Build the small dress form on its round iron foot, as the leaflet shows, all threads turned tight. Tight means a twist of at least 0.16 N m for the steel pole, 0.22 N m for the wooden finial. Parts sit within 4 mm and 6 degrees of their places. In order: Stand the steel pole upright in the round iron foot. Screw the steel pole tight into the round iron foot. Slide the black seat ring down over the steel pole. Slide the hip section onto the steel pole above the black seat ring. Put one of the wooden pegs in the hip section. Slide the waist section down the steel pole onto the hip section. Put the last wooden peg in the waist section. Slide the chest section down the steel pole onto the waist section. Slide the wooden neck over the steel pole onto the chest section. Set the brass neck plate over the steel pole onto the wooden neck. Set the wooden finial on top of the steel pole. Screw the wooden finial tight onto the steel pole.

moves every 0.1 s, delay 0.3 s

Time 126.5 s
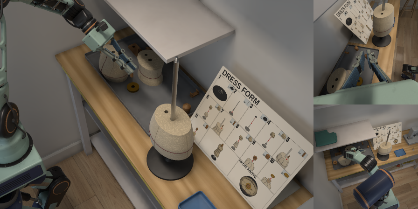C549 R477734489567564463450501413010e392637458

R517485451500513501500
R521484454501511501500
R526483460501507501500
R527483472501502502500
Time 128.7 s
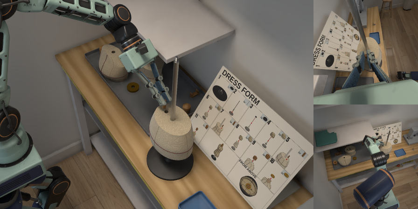C549 R506722443551569449429501430010e402633443

R500507500
R500507500
hold
hold
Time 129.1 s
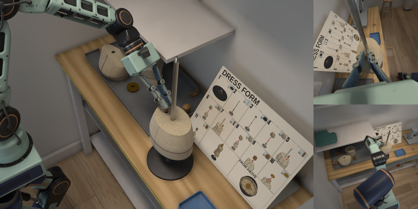C549 R507724442552569449429501430010e403633444

hold
R500503500e499502505
R500507500
R500508501
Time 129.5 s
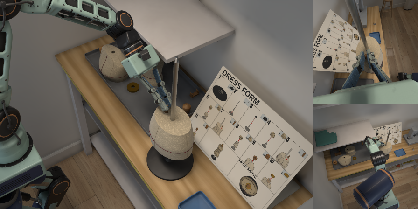C549 R507726442552569449429501430010e404634445

R500506500500500500516
R500504500
hold
hold
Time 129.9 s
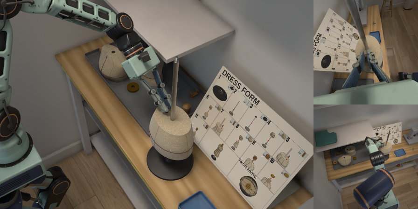C549 R508728443552569449429501430010e404635447

R499499501
R493493508499499499500
R487489517498497497500
R482492527497492493500
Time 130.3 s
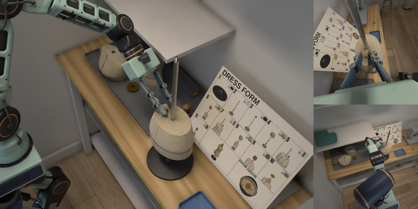C549 R508729443551569449429501430026e404635447

R481499534495487491527
R483509537494483492500
R487517536495481494540
R492525533496480499540
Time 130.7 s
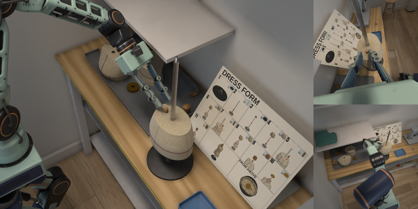C549 R503726449558565450433503426026e399633446

R494528530497480503540
R497530527498480506534
R498531524499480508537
R499530522500481509500
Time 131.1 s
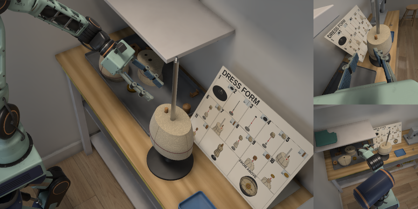C549 R497732465575555464456502410064e395634449

R499528521499481510517
R499526519499481510500
R499524518500481510500
R500522517500481510500
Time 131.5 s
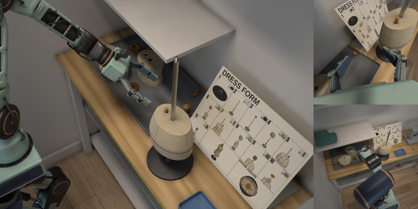C549 R496746476577562486485496401116e397635452

R500521518499481509500
R500519517499481508500
R499517516499480507500
R500514516499480506500
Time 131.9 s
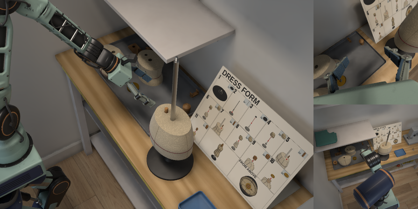C549 R495756484568573505514494401124e401637453

R500511517500479504500
R500508518500479503500
R501505519501479502500
R500504520502479501500
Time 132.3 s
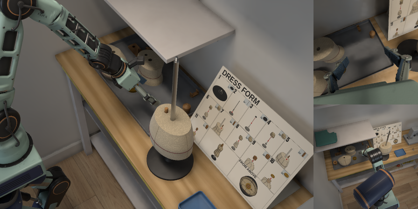C549 R495764492557580522543494410124e411638450

R501503520503479501500
R501501521504478500500
R501500522504478499500
R501499522506479498500
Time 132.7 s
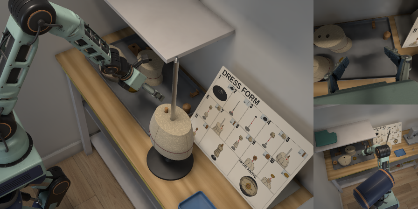C549 R495768499545581537569495428124e426641438

R501499524508480498500
R502497525509481498500
R502496526510481498500
R502495528512482499500
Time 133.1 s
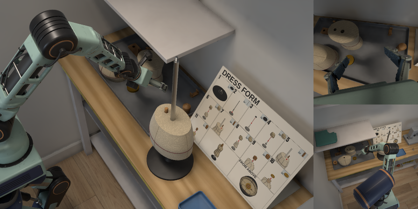C549 R495768508531579553588496453124e440648423

R503495528513483499500
R502494527514485499500
R502494525514487499500e525559474
R502495518511491500500e518550483
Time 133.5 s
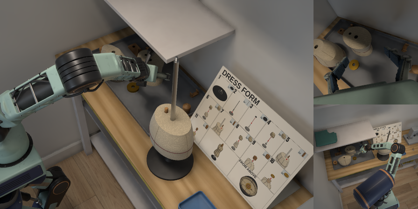C549 R495767519516570569598498480124e455664408

R501497512508494500500e511535490
R500498507e505518494
R500500503502499500500e502508498
hold
